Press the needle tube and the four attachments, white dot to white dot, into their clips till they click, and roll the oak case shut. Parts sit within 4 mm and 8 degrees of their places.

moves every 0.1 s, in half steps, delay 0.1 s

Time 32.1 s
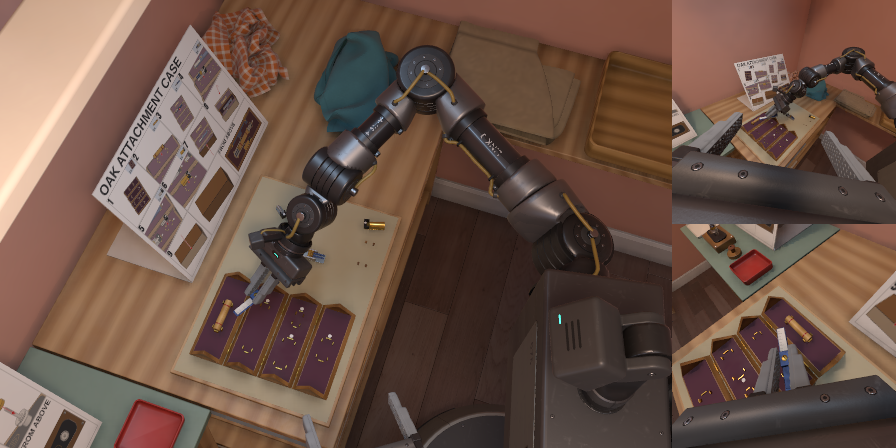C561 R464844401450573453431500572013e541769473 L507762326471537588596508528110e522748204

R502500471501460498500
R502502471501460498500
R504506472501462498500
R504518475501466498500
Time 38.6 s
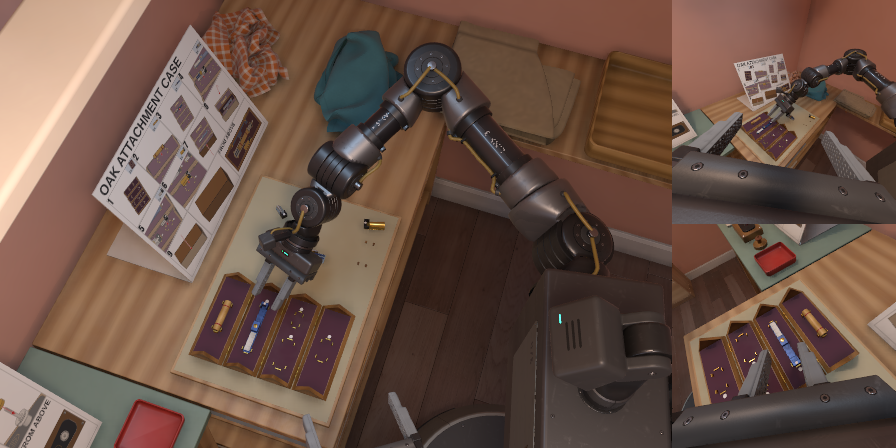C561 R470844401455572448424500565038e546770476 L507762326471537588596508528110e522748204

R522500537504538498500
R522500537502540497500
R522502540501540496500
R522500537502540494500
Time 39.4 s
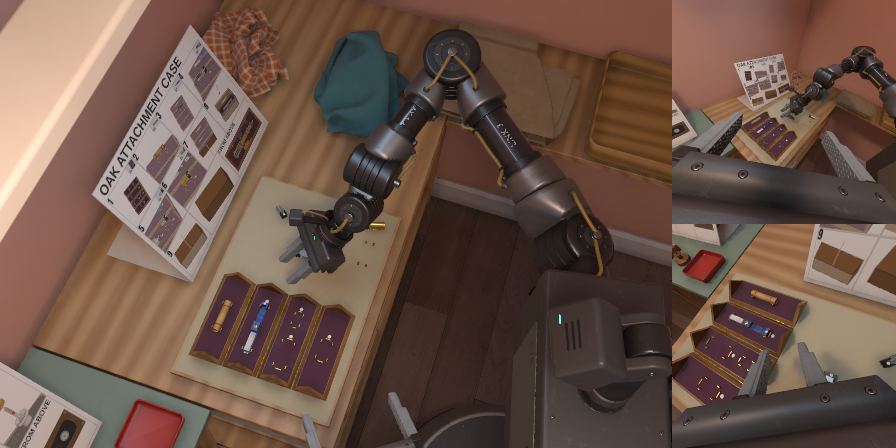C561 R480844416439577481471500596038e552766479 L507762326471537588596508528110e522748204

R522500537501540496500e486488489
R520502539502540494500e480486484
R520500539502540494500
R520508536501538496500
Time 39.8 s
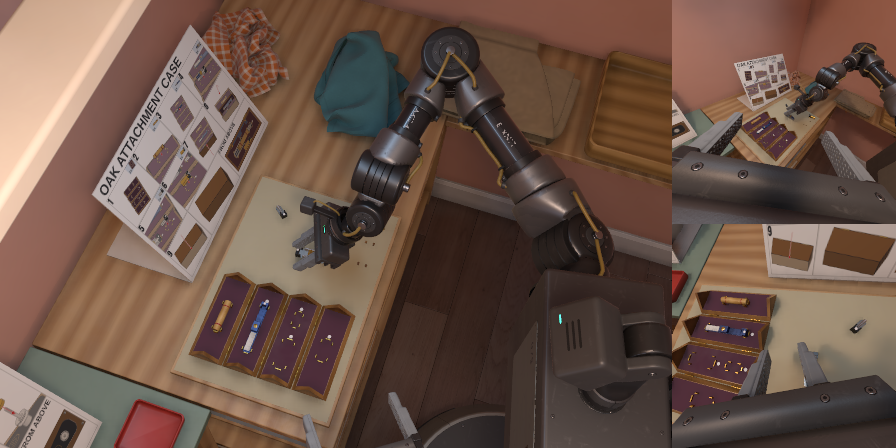C561 R484844423438578496495501600038e550763477 L507762326471537588596508528110e522748204

R520522533501534496500
R516532528501528496500e472510483
R511532519500518497500e481526492
R505524509500510497500e488524499
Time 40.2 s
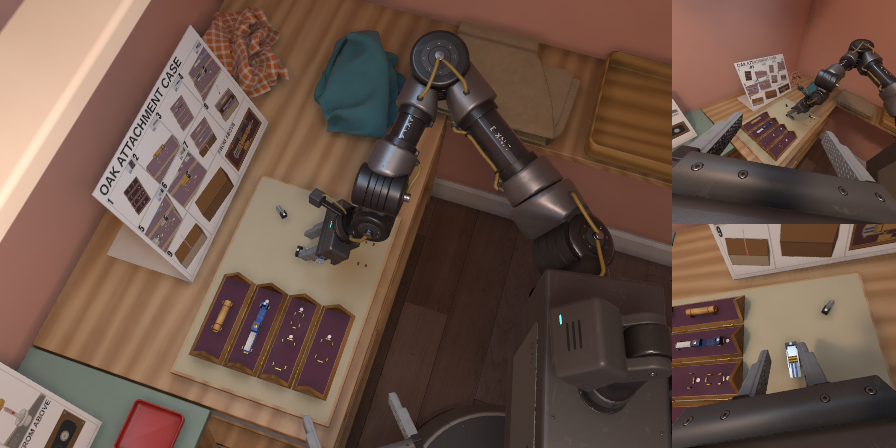C561 R488847431442580513522500597038e545761473 L507762326471537588596508528110e522748204

hold
R500502500
hold
hold
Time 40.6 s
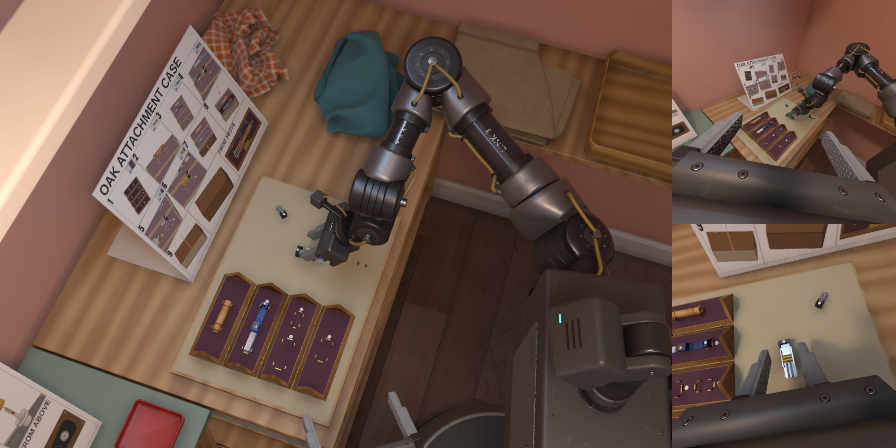C561 R489851432444581516527500596038e543764473 L507762326471537588596508528110e522748204

hold
hold
hold
R500516500
R500532503500498500500
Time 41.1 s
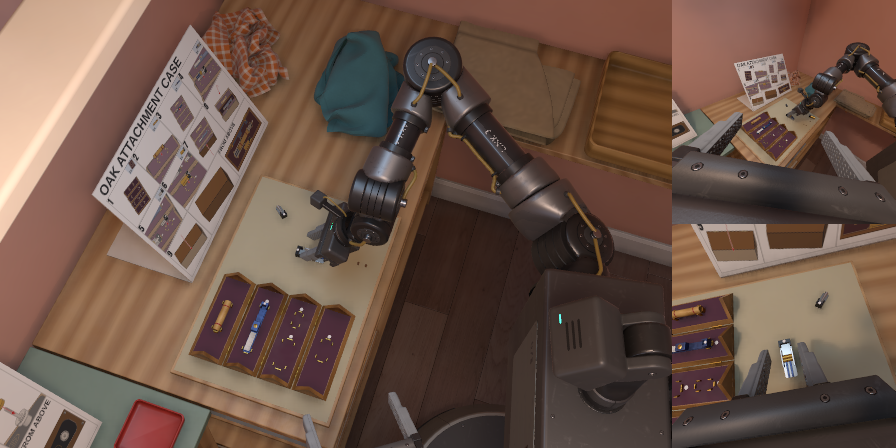C561 R489851432444581516527500596038e543764473 L507762326471537588596508528110e522748204

R500540503
R500534503
R500520500
hold
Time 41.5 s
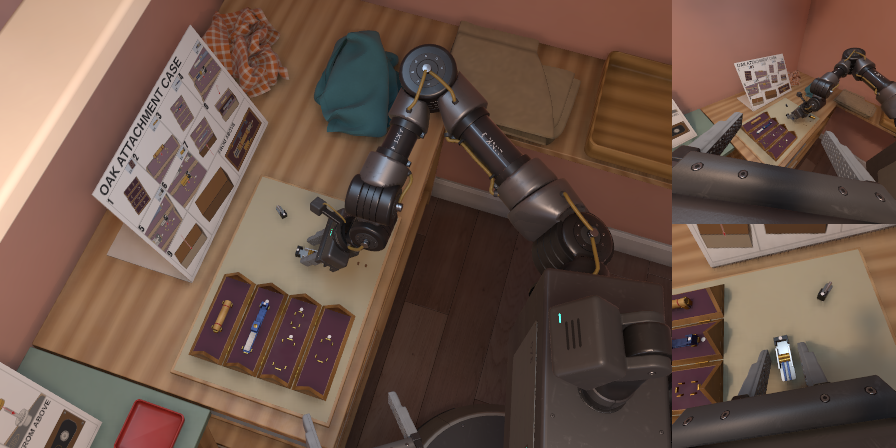C561 R489858433444581515526500597038e543770474 L507762326471537588596508528110e522748204

hold
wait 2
R500500500500500500462
hold
hold
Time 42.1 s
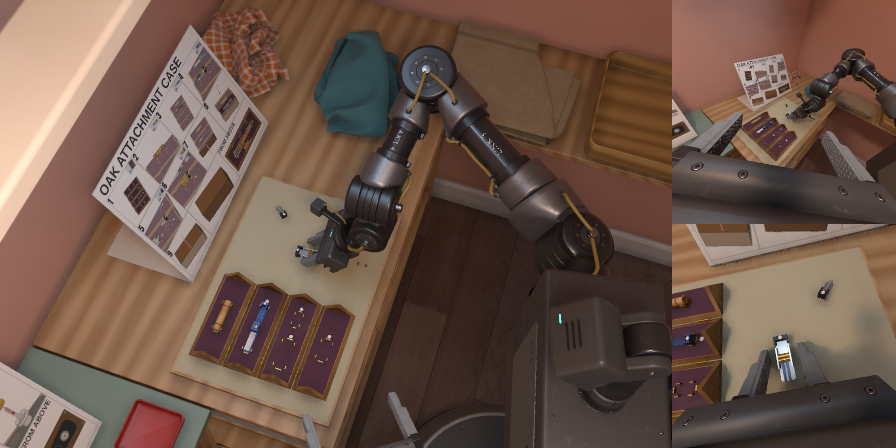C561 R489858433444581515526500597038e543771474 L507762326471537588596508528110e522748204

hold
hold
hold
R501492498
R501480498500502500500
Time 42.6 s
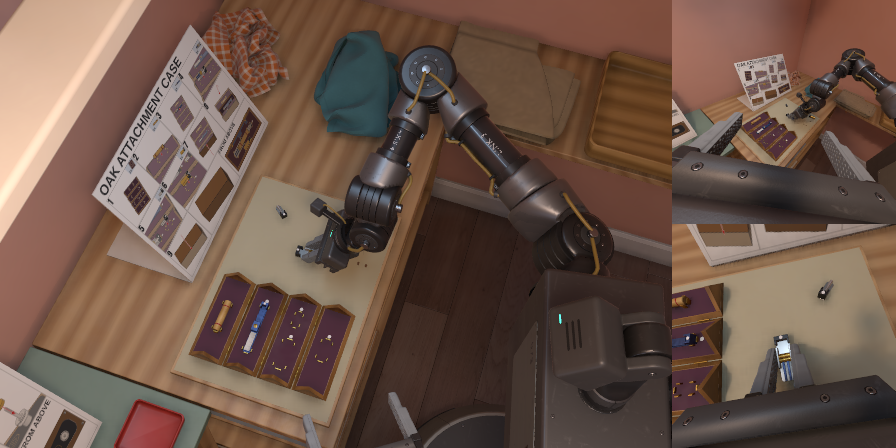C561 R489858433444581515526500597019e543771474 L507762326471537588596508528110e522748204

R499460492500508500500
R495436481500516500500
R494432469500526500500e443418424
R494450459500532497500e429414396
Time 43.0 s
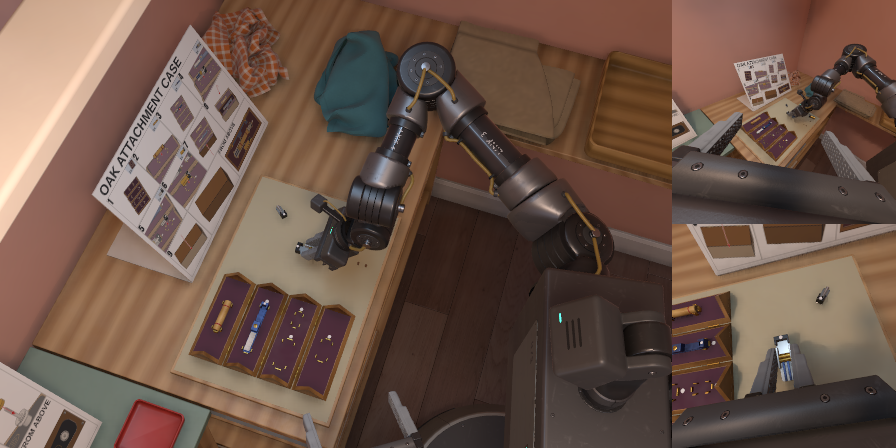C561 R489851431444581518531501595019e540764470 L507762327471537588596508528110e522748204

R493474457500538497500e424420374
R492488455500540497500e430436366
R492496455500542497500e443448366
R493498457500540497500e454468380
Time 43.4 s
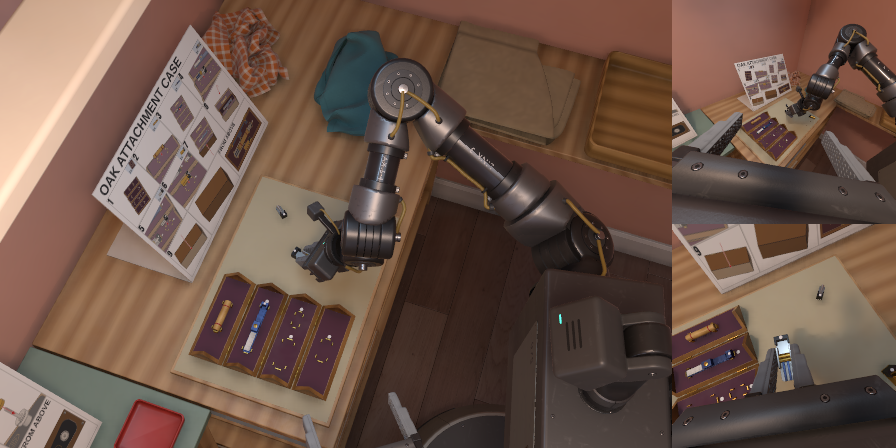C561 R487844422451582530553501585019e525748447 L507762326471537588596508528110e522748204

R492498455500540497500e463480395
R493500454498540499500e472482399
R493500454498540499500e480484403
R493500454498538499500e483494418
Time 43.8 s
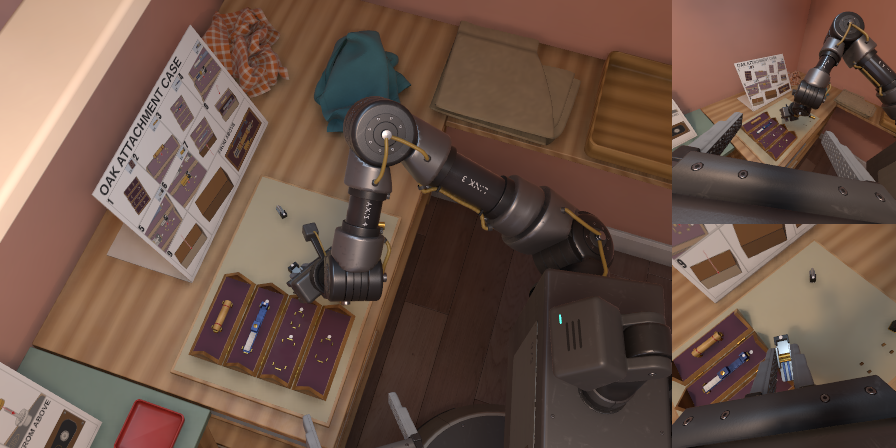C561 R486844414462583541573500569019e517743424 L507762326471537588596508528110e522748204

R493500454497538498500e487498426
R493500457497540498500e492494423
R492498455497540500500e494498429
R492498455497538500500
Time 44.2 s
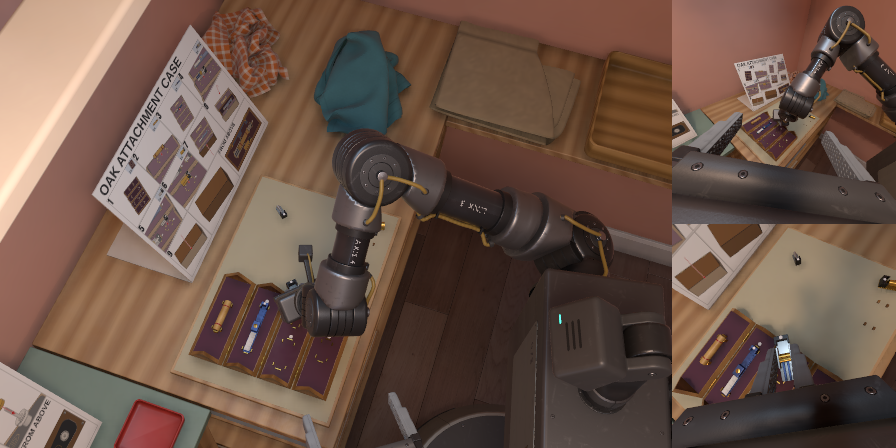C561 R484844404478584549591500542019e514741408 L507762326471537588596508528110e522748204

R493500454497538500500
R492500455498538499500e494514439
R492500455498540499500e498510435
R492498455497540500500e497516442
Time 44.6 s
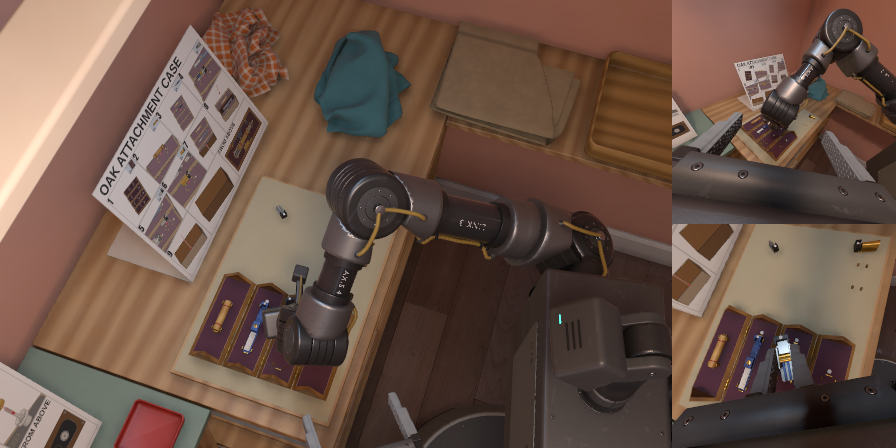C561 R482844395492585552599500516019e513744396 L507762326471537588596508528110e522748204

R492500455497540500500
R493502457497538500500
R494514459497536500500
R494532465499530502500
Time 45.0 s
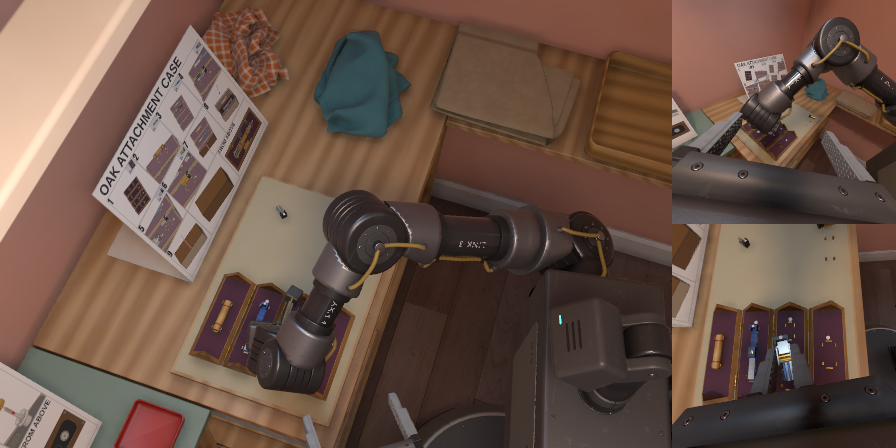C561 R480844385507586551599500487019e512749385 L507762326471537588596508528110e522748204

R495544473499522502500
R497542485500514500500
R498528493500508500500
R500512497
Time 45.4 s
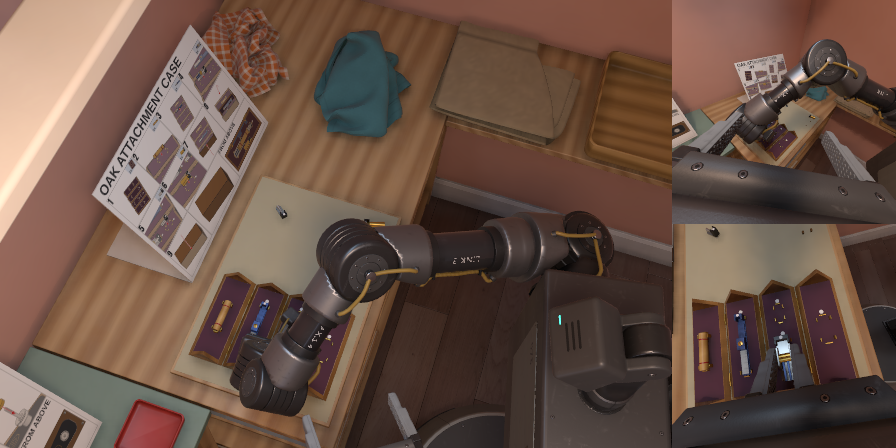C561 R479851380515586549595500470019e509758379 L507762326471537588596508528110e522748204

R500502500
hold
hold
hold
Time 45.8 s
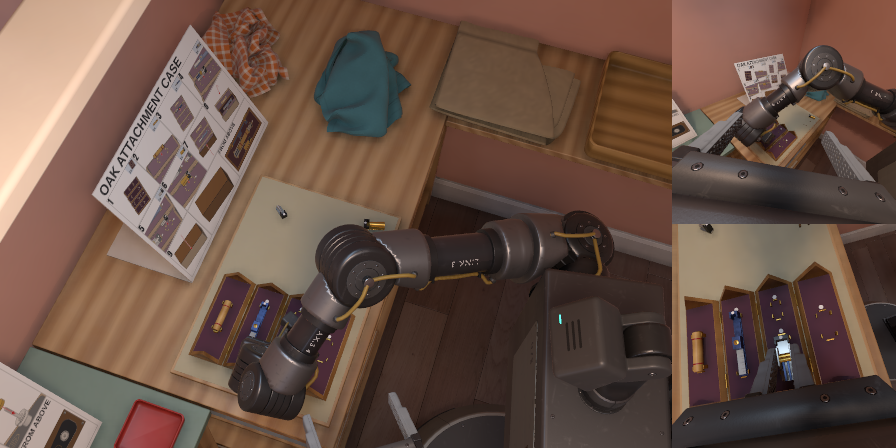C561 R479853379516586549595500469019e509760379 L507762326471537588596508528110e522748204

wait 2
R500506503497502500500
R501512506
R502516504
R502512501
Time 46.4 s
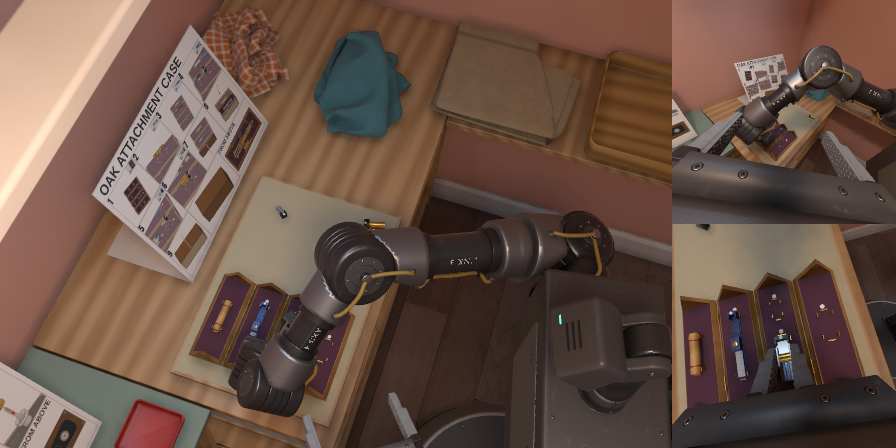C561 R479855380516587547595500468019e509761380 L507762326471537588596508528110e522748204

R502506501
R500502503
R501502506503500500500
R502502507
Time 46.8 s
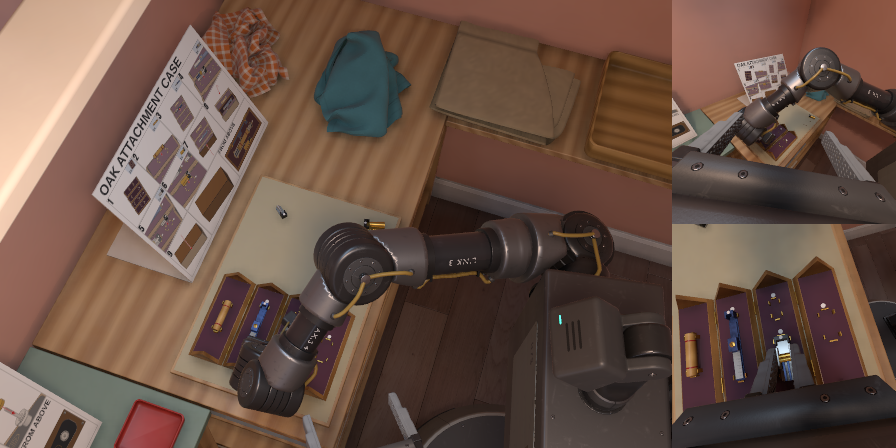C561 R479856380516587547595500468019e508762380 L507762326471537588596508528110e522748204

R502502504507500498500
R502502504510500497500
R500504503511500496500
R500506503510500497500
